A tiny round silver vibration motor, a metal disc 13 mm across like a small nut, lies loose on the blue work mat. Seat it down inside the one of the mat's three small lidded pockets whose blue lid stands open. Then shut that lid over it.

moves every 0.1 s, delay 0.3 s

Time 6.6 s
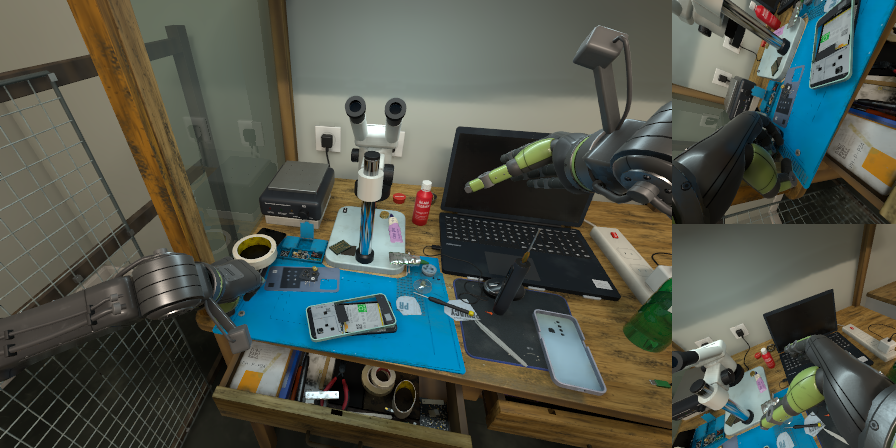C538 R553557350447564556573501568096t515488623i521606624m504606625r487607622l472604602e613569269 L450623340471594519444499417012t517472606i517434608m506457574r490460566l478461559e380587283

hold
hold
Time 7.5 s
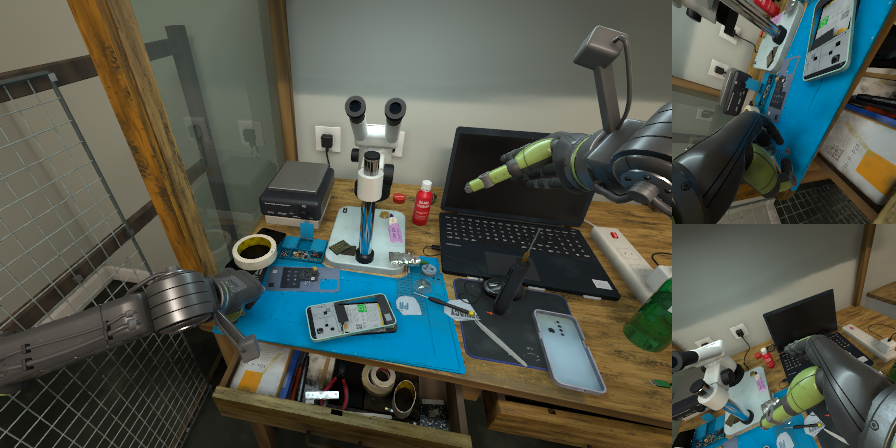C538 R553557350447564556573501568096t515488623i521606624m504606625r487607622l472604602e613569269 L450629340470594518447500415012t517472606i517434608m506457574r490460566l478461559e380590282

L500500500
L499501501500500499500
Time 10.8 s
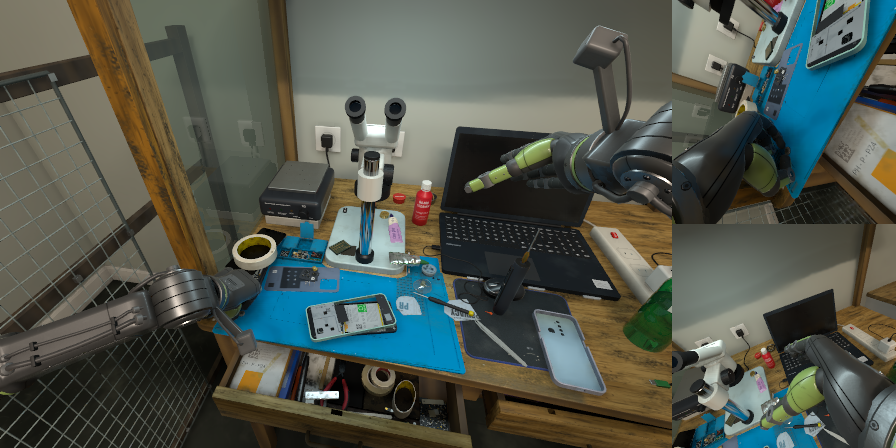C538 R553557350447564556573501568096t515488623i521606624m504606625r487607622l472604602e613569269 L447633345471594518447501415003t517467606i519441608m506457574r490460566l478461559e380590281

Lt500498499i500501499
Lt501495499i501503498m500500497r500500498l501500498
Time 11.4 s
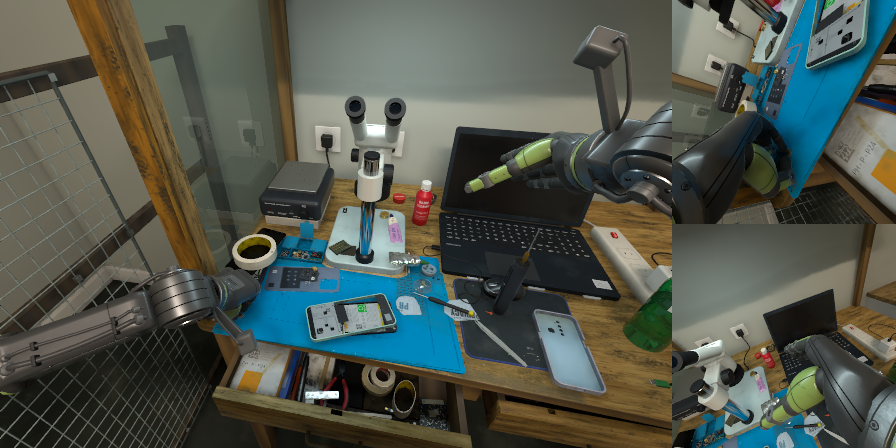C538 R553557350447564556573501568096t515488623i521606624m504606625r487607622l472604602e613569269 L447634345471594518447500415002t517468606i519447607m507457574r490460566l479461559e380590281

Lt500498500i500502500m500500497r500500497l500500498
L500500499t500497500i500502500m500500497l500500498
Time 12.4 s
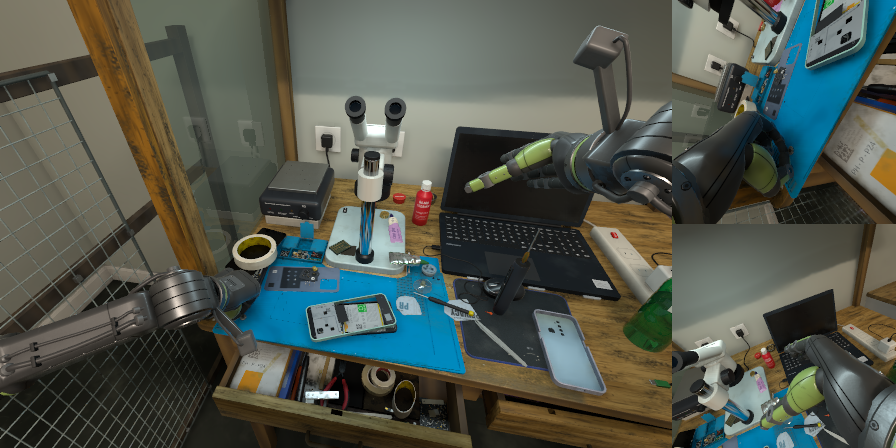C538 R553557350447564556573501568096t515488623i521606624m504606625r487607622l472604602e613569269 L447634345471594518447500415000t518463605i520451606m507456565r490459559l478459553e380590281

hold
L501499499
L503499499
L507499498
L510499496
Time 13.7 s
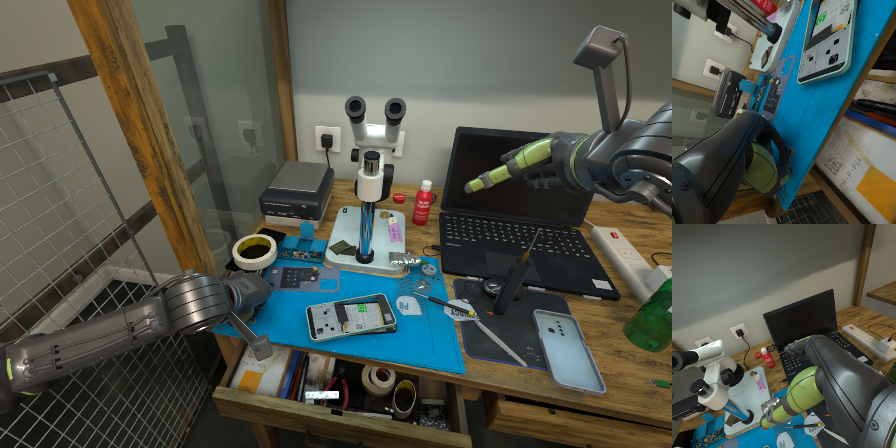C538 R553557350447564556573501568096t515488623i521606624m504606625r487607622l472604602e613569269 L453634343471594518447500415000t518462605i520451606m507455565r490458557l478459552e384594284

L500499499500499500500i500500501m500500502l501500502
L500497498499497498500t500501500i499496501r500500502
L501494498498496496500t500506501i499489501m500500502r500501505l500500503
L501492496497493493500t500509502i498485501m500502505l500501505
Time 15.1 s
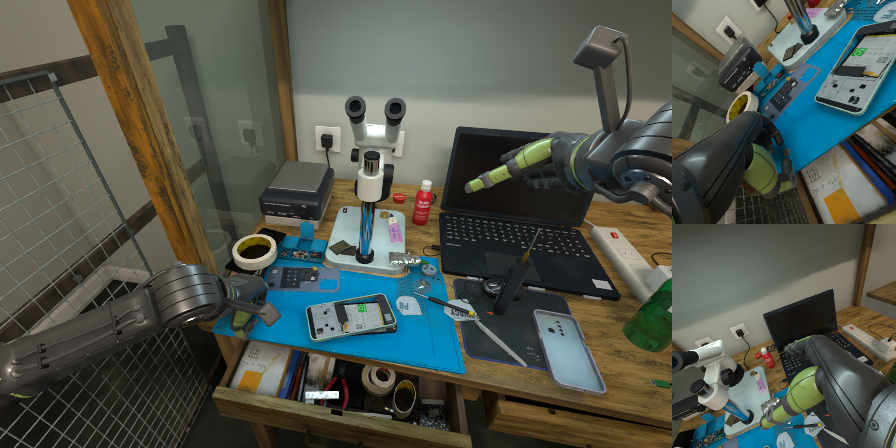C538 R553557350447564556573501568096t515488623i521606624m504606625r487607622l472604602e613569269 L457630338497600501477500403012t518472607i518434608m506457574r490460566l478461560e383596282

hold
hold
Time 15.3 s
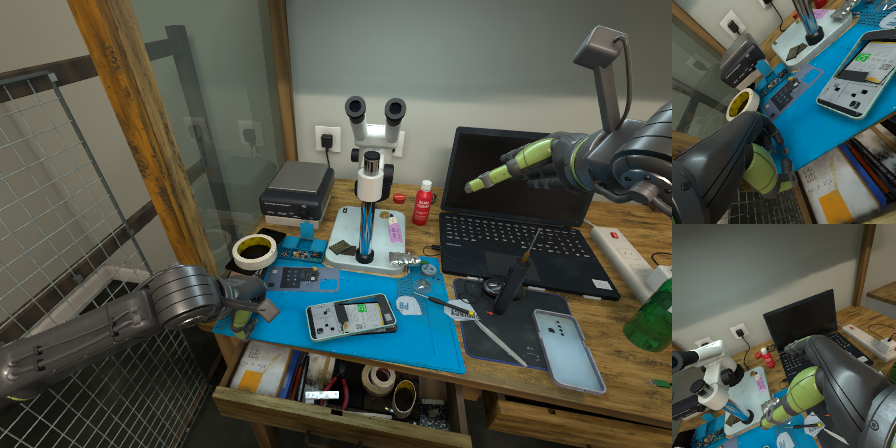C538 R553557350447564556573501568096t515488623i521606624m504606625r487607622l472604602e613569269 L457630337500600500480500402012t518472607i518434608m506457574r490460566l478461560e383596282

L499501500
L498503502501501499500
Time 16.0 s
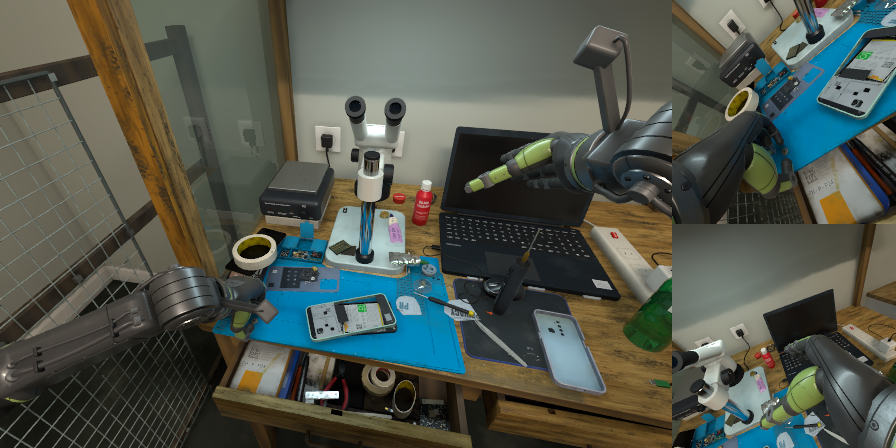C538 R553557350447564556573501568096t515488623i521606624m504606625r487607622l472604602e613569269 L457631338501600500479500402012t518472607i518434608m506457574r490460566l478461560e383596281

L498503502
L498504502
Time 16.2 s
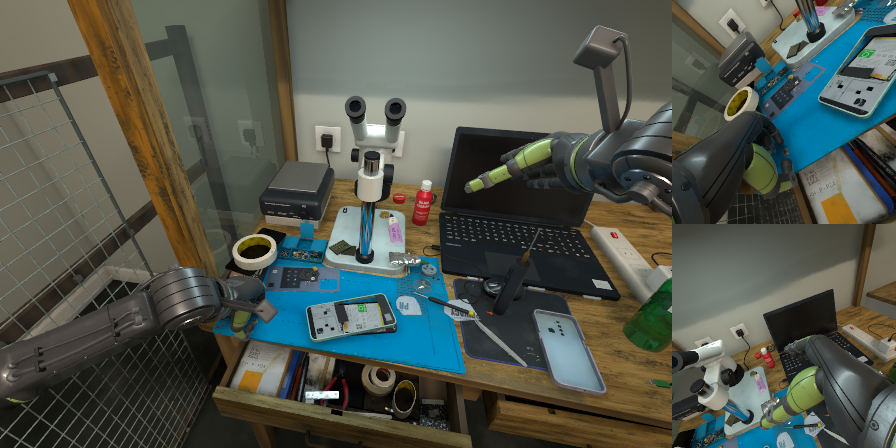C538 R553557350447564556573501568096t515488623i521606624m504606625r487607622l472604602e613569269 L456632339501600500479500402012t518472607i518434608m506457574r490460566l478461560e383596281

L498504503
L499503502
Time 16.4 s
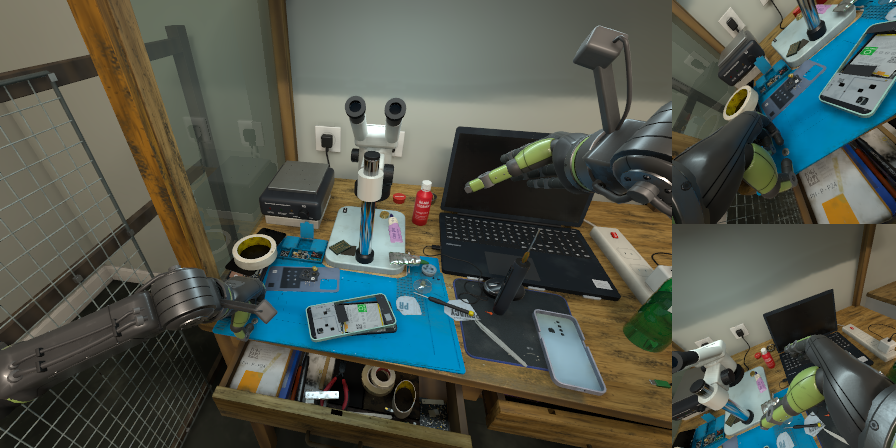C538 R553557350447564556573501568096t515488623i521606624m504606625r487607622l472604602e613569269 L456633339501600500479500402012t518472607i518434608m506457574r490460566l478461560e383596280

L500499498
hold
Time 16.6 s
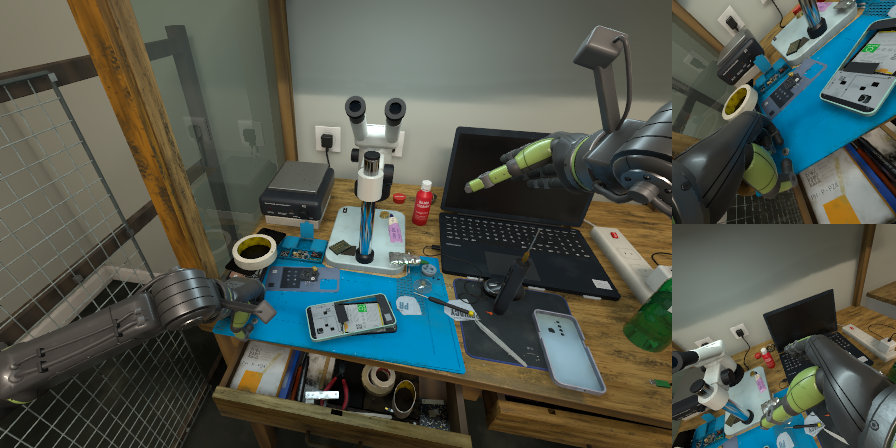C538 R553557350447564556573501568096t515488623i521606624m504606625r487607622l472604602e613569269 L455634340501600500479500402012t518472607i518434608m506457574r490460566l478461560e382596280

hold
hold
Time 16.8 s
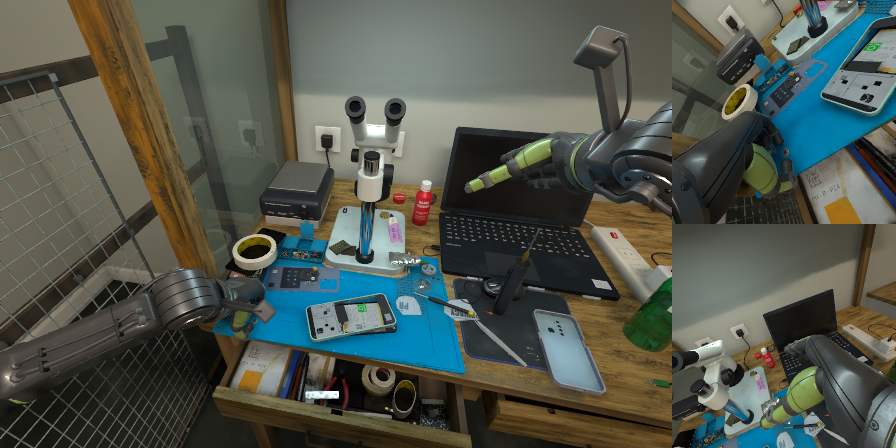C538 R553557350447564556573501568096t515488623i521606624m504606625r487607622l472604602e613569270 L455634340501600500479500402012t518472606i518434607m506457574r490460566l478461560e382596280

L500499500
Lt499500500
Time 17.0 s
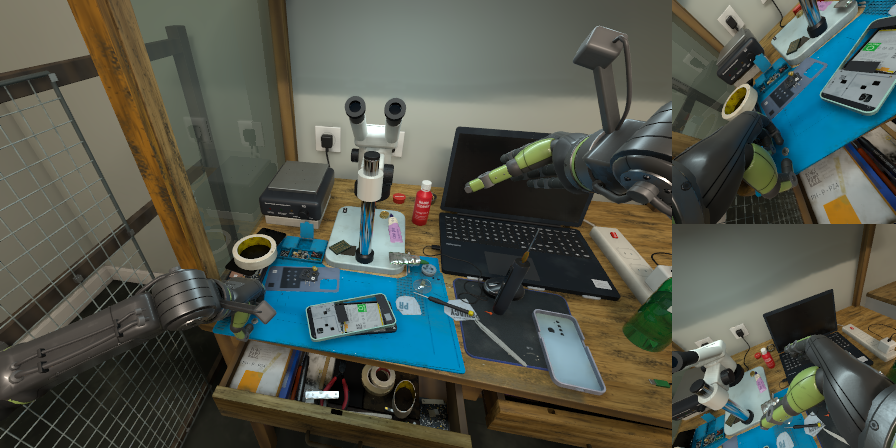C538 R553557350447564556573501568096t515488623i521606624m504606625r487607622l472604602e613569270 L455634340501600500479500402012t518472606i518434607m506457574r490460566l478461560e382596280

Lt499495500i500505500
Lt500495500
hold
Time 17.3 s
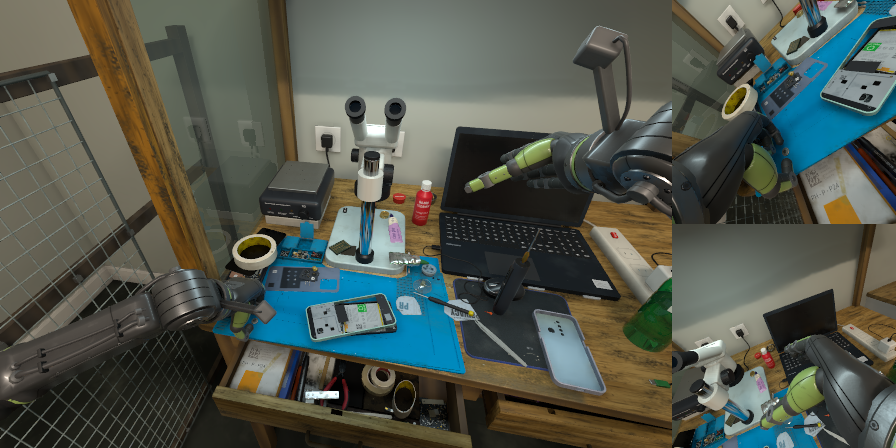C538 R553557350447564556573501568096t515488623i521606624m504606625r487607622l472604602e613569269 L455634340501600500479500402012t518472606i518434608m506457574r490460566l478461560e382596280

L501500499i501505500
Lt500499500
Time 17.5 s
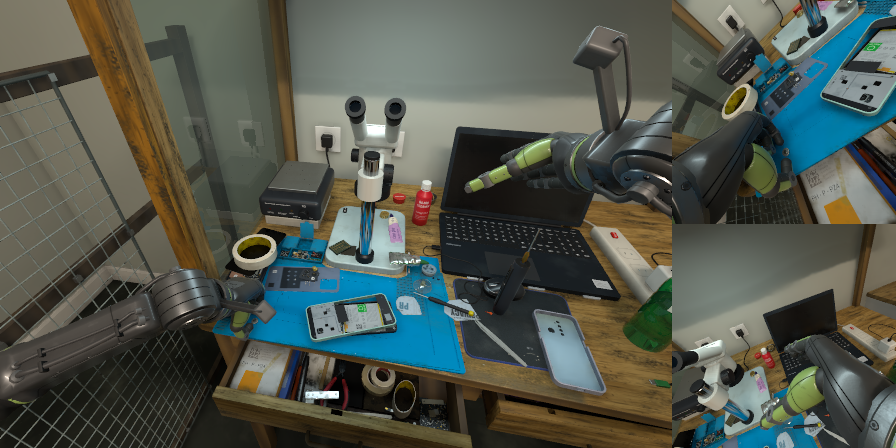C538 R553557350447564556573501568096t515488623i521606624m504606625r487607622l472604602e613569269 L455634340501600500479500402009t517470607i518436608m506457574r490460566l478461560e382596280

Lt500498500i501505500
Lt500497500i500505500
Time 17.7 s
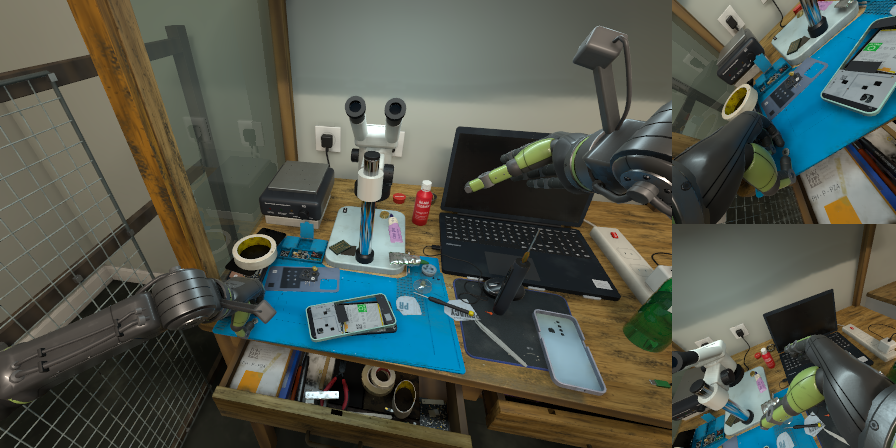C538 R553557350447564556573501568096t515488623i521606624m504606625r487607622l472604602e613569269 L455634340501600500479500402006t517468607i518438608m506457574r490460566l478461560e382596280

Lt500497500i500505500
Lt500497500i500505500
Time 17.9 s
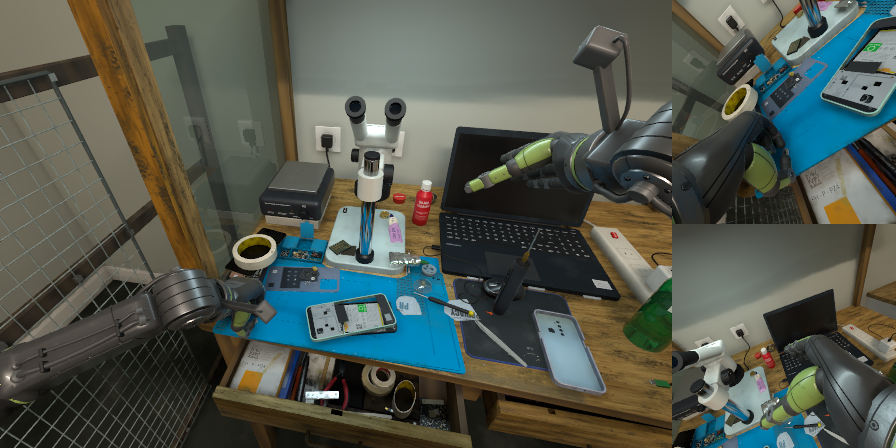C538 R553557350447564556573501568096t515488623i521606624m504606625r487607622l472604602e613569269 L455634340501600500479500402004t517467606i519441608m506457574r490460566l478461560e383596280

Lt500500499i500502499
Lt501497497i501504497m500500497r500500497l501499498
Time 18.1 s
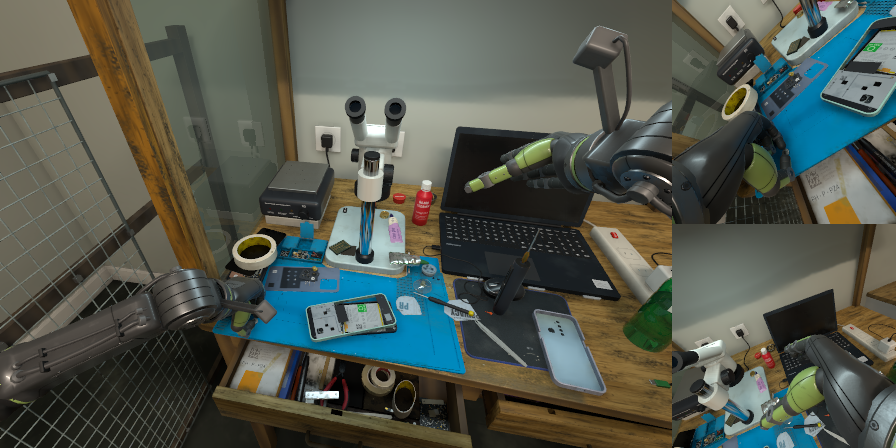C538 R553557350447564556573501568096t515488623i521606624m504606625r487607622l472604602e613569269 L455634340501600500479501402001t517466607i519443608m506457574r490460566l478461560e383596280

hold
Lt501495498i501504498m500500497r500500497l501500497
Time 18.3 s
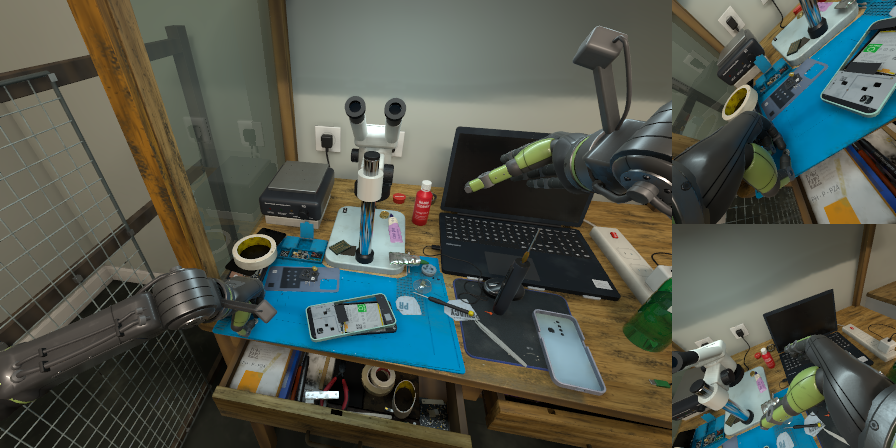C538 R553557350447564556573501568096t515488623i521606624m504606625r487607622l472604602e613569269 L455634340501600501479501402001t517466607i518443609m506457574r490460566l478461560e383596280

Lm500500497r500500497l500500497
Lm500500497r500500497
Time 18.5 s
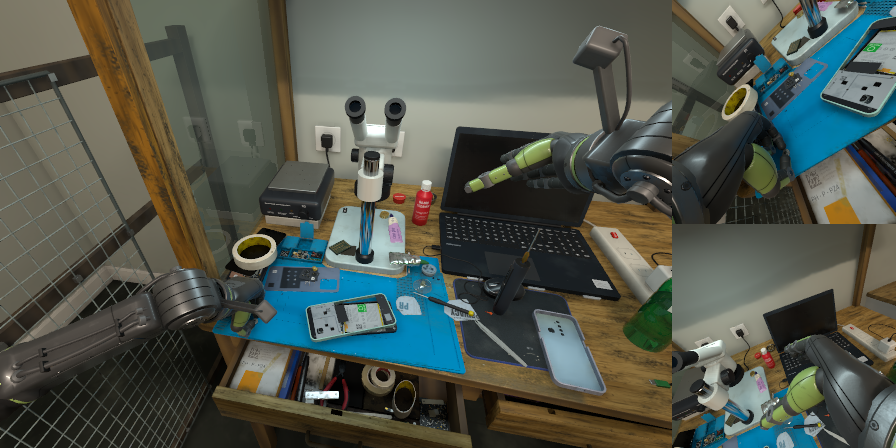C538 R553557350447564556573501568096t515488623i521606624m504606625r487607622l472604602e613569269 L455634340501600500479500402001t518466606i519444608m506457573r490460565l479461559e383596280

Lt500496498m500500497r500500497l500500498
Lm500500497r500500497l501499498
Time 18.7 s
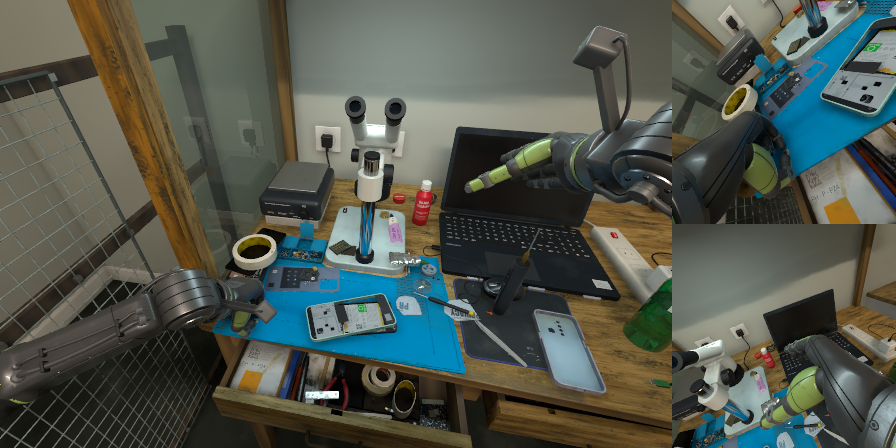C538 R553557350447564556573501568096t515488623i521606624m504606625r487607622l472604602e613569269 L455634340501600500479500402001t518466606i519443608m506457571r490460563l479461557e383596280

hold
Lm500500497r500499498l500499498
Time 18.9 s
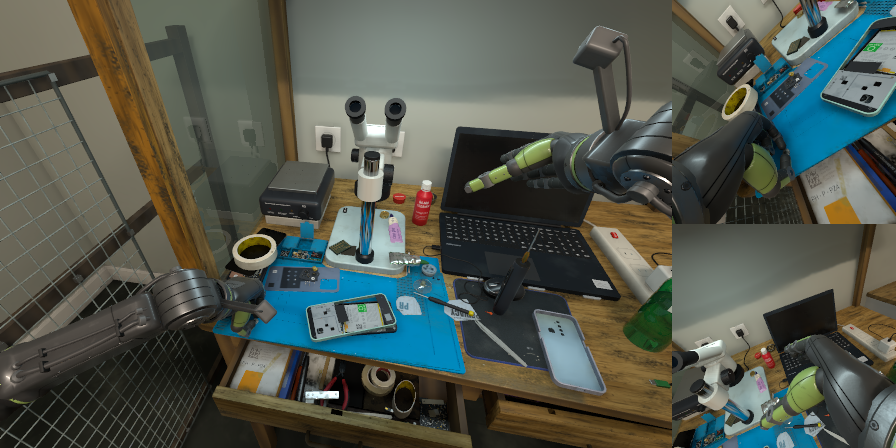C538 R553557350447564556573501568096t515488623i521606624m504606625r487607622l472604602e613569269 L455634340501600500479500402001t518466606i519443608m506456569r490460561l479460555e383596280

L500497499
L500494499
L501490501501499500500m500499499r499498499l500499499
L502486504501497499500
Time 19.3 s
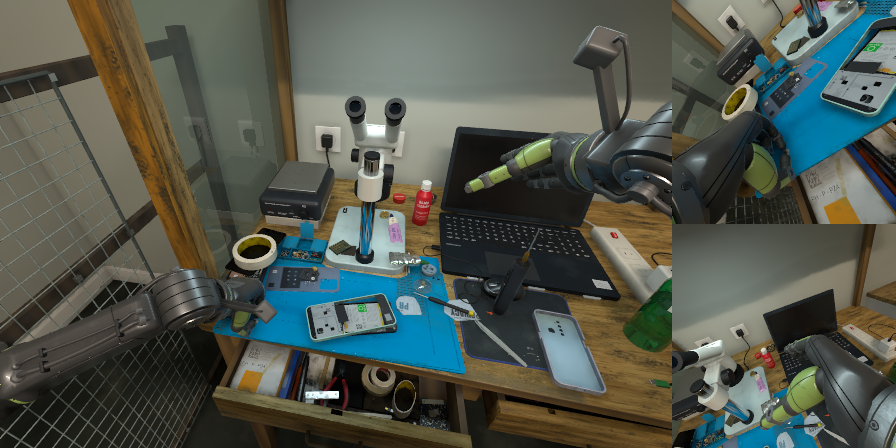C538 R553557350447564556573501568096t515488623i521606624m504606625r487607622l472604602e613569269 L455634340501600500479500402001t518466606i519443608m506456566r490460559l479460553e383596280

L503484508503494498500
L504484511507491497500
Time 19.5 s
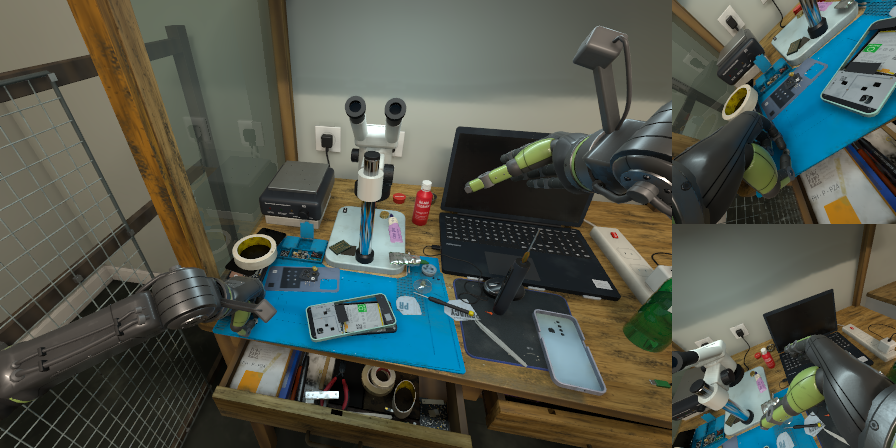C538 R553557350447564556573501568096t515488623i521606624m504606625r487607622l472604602e613569269 L455633340501600500479500402001t518466606i519443608m506456565r490459558l479459553e383596280

L505485513509490496500
L506486517511489494500
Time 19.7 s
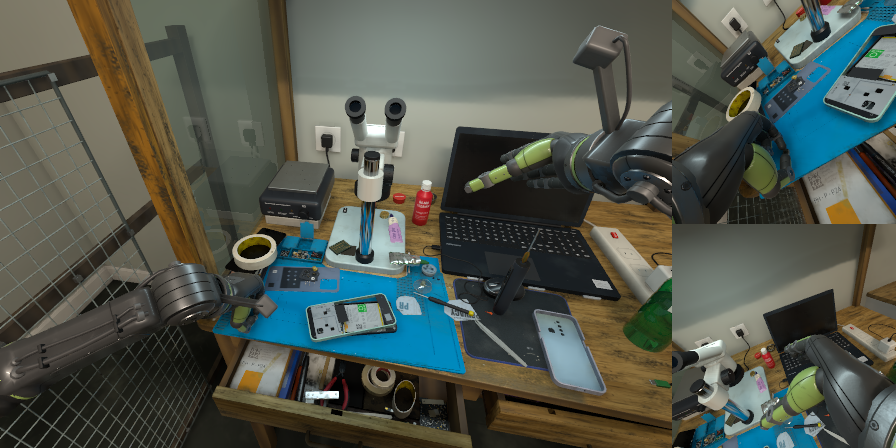C538 R553557350447564556573501568096t515488623i521606624m504606625r487607622l472604602e613569269 L456631341501600501481501402001t518466606i519443608m506456564r490458557l478459552e383596281

L508487521511488493500
L510488525511488492500
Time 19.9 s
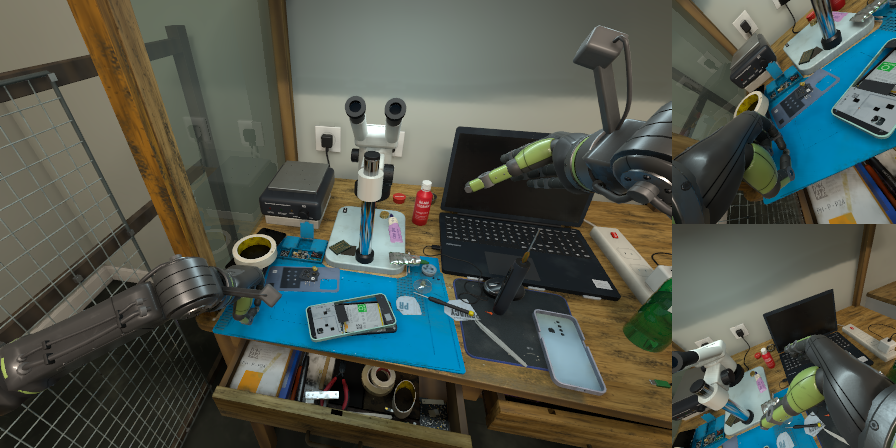C538 R553557350447564556573501568096t515488623i521606624m504606625r487607622l472604602e613569269 L457628344503600506488506401002t518466606i519443608m506456564r490458557l478458552e385597283

L511489531509487492500
L513492537506486491500
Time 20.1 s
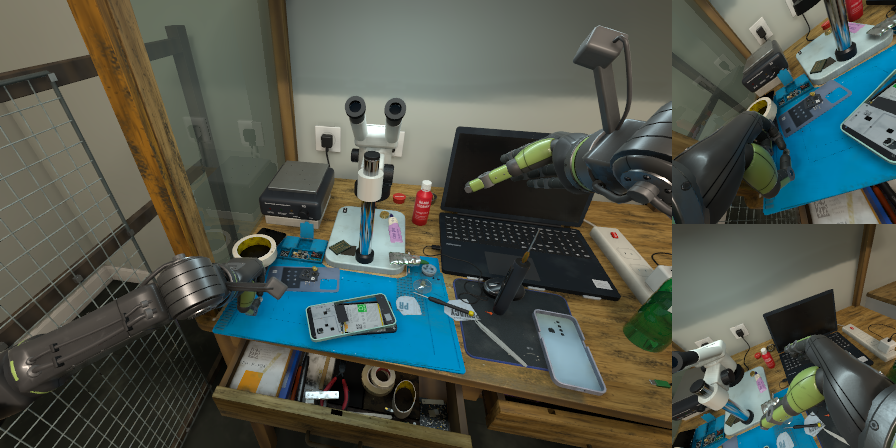C538 R553557350447564556573501568096t515488623i521606624m504606625r487607622l472604602e613569269 L458625348507599514496514401002t518466606i519443608m506456564r490458557l478458552e387599284

L515494541502486491500
L516497541497486493500e539504528
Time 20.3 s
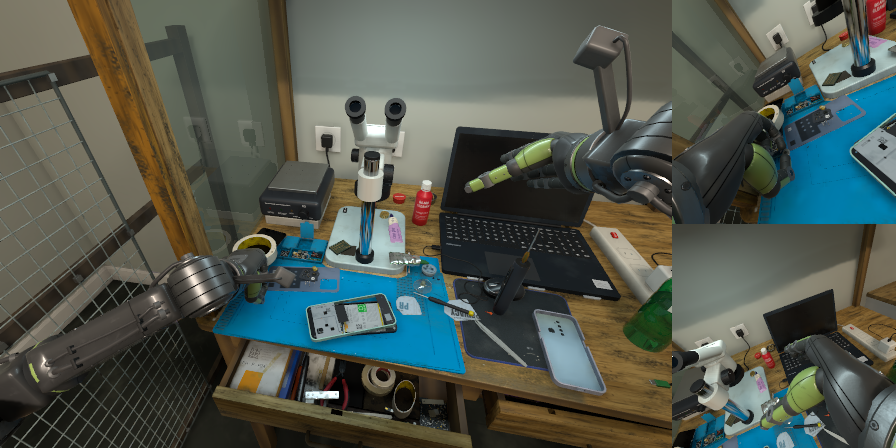C538 R553557350447564556573501568096t515488623i521606624m504606625r487607622l472604602e613569269 L460622353511597522506521402002t518466606i519443608m506456564r490458557l478458552e390602285

L516500540492486495500e542497532
L514503536489486497500
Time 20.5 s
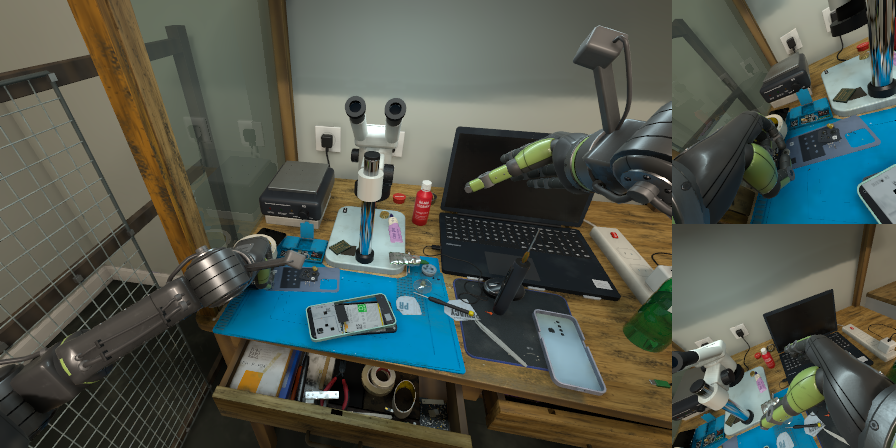C538 R553557350447564556573501568096t515488623i521606624m504606625r487607622l472604602e613569269 L463621362515595527518525405002t518466606i519443608m506456564r490458557l478458552e397605289

L513506532488487499500
L512508528487488501500
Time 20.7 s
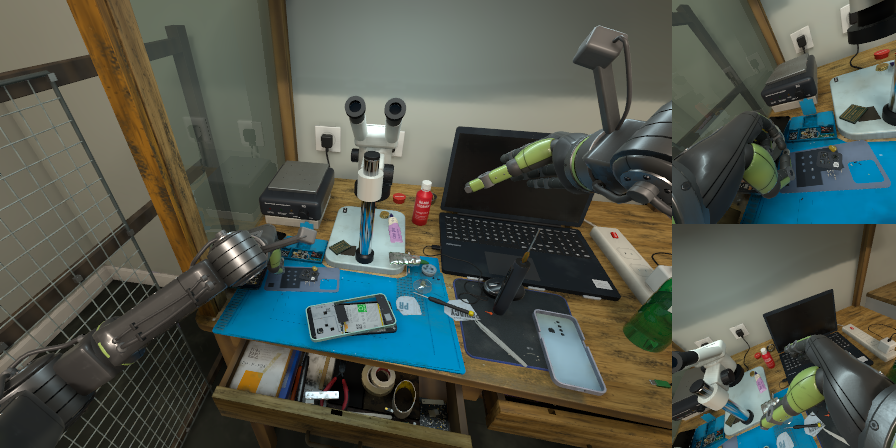C538 R553557350447564556573501568096t515488623i521606624m504606625r487607622l472604602e613569269 L467620371517595527529522407002t518466606i519443608m506456564r490458557l478458552e405607295

L511509523488489502500
L509509518490491502500
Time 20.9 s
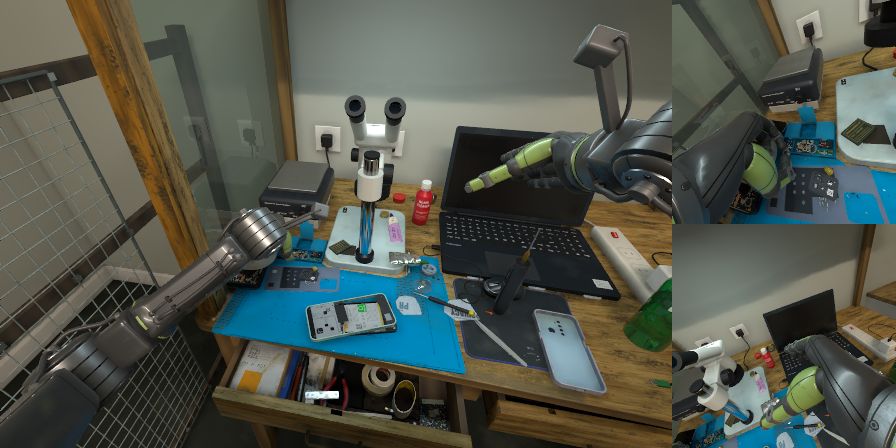C538 R553557350447564556573501568096t515488623i521606624m504606625r487607622l472604602e612569269 L470621379517596521539513409002t518466606i519443608m506456564r490458557l478458552e414605301

L506508514492493502500
L504507510495495502500
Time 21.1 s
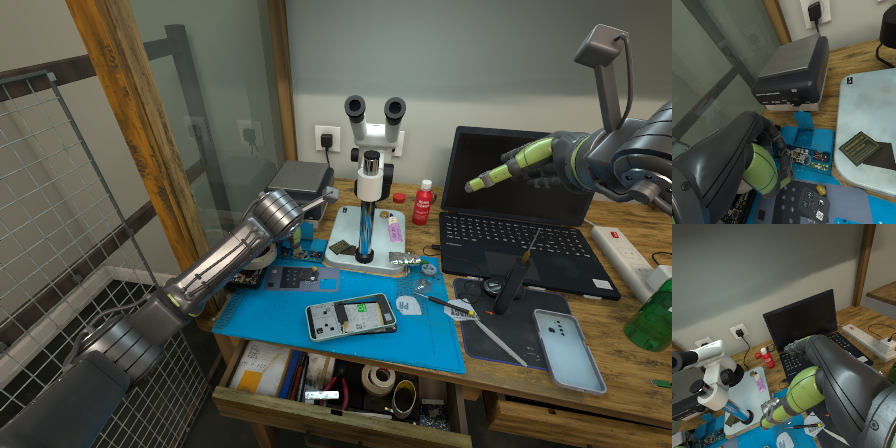C538 R553557350447564556573501568096t515488623i521606624m504606625r487607622l472604602e612569269 L472623385515598513547504412002t518466606i519443608m506456564r490458557l478458552e424602307

L503506506497496501500
L502503503
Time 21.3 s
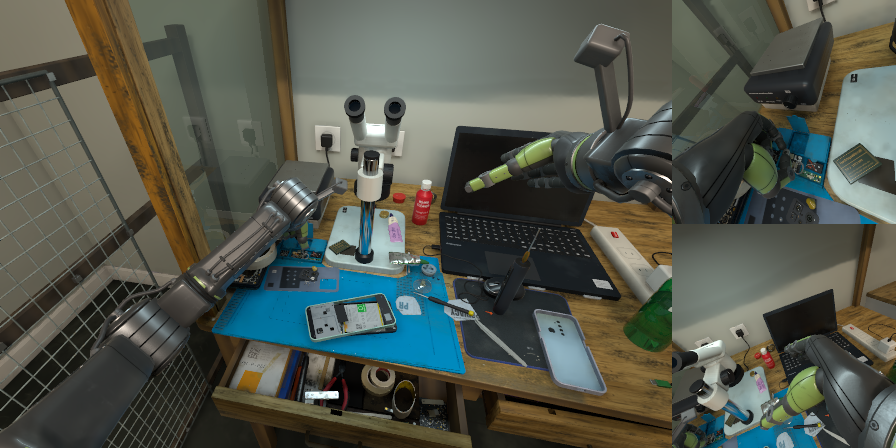C537 R557553352446564555572501569096t515488623i521606624m504606625r487607622l472604602e617565272 L478621390513599506554498416002t518466606i519443608m506456564r490458557l478458552e436595310

hold
hold
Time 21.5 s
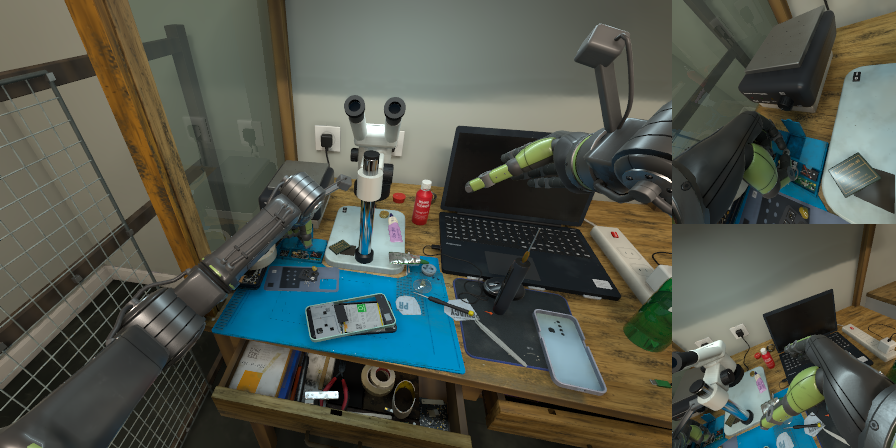C537 R557553352446564555572501569096t515488623i521606624m504606625r487607622l472604602e617565272 L479623392511599502558495418002t518466606i519443608m506456564r490458557l478458552e440593312

hold
hold
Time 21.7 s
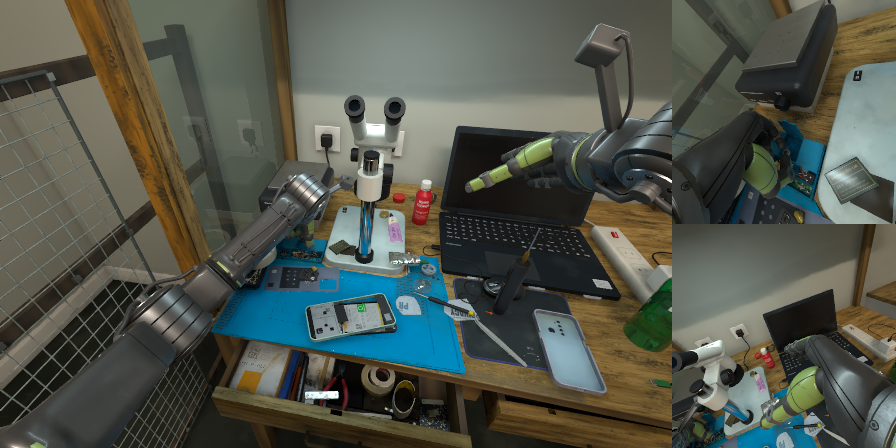C537 R557553352446564555572501569096t515488623i521606624m504606625r487607622l472604602e617565272 L479624393511599501559494420002t518466606i519443608m506456564r490458557l478458552e442592313

L499499499
L498499498
hold
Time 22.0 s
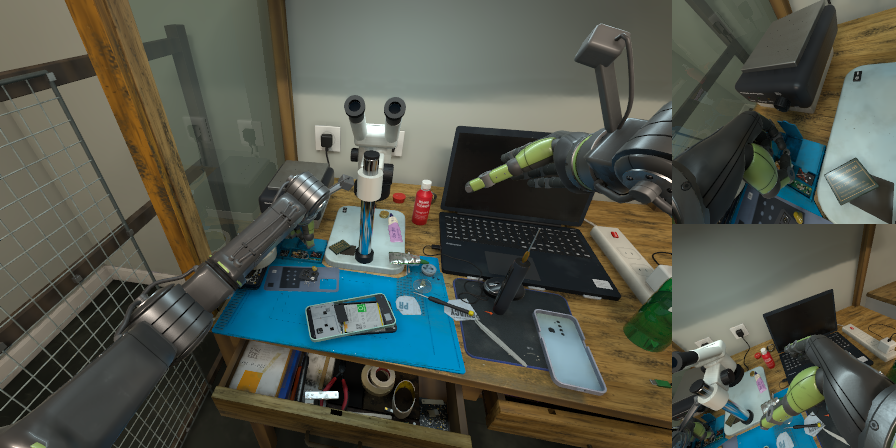C537 R557553352446564555572501569096t515488623i521606624m504606625r487607622l472604602e617565272 L479624393511599501559494420002t518466606i519443608m506456564r490458557l478458552e442592313

hold
hold
L499500500
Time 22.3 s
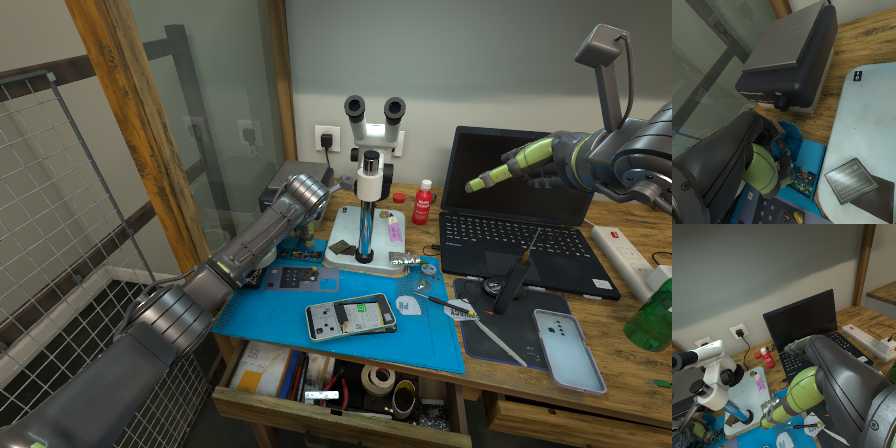C537 R557553352446564555572501569096t515488623i521606624m504606625r487607622l472604602e617565272 L479624393511599501559494420002t518466606i519443608m506456564r490458557l478458552e442592313

L500502502502499500500
L501502503503497500500
L501503502502497500500
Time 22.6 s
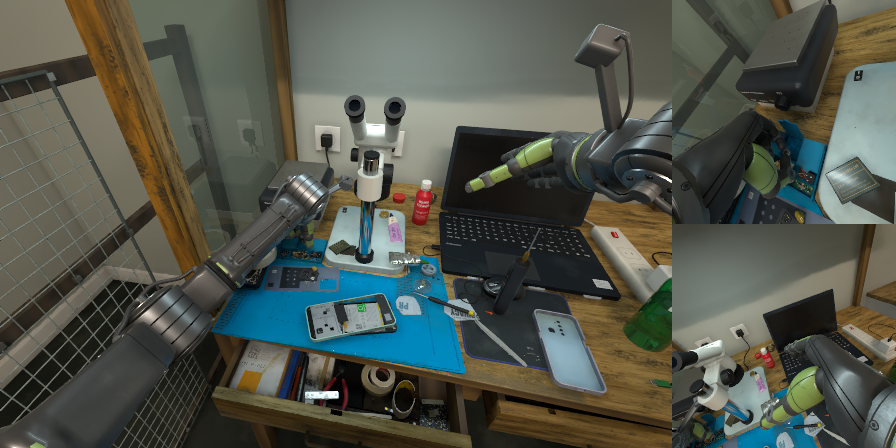C537 R557553352446564555572501569096t515488623i521606624m504606625r487607622l472604602e617565272 L479624393511599501559494420002t518466606i519443608m506456564r490458557l478458552e442592313

L501503502502497500500
L500504502502497500500
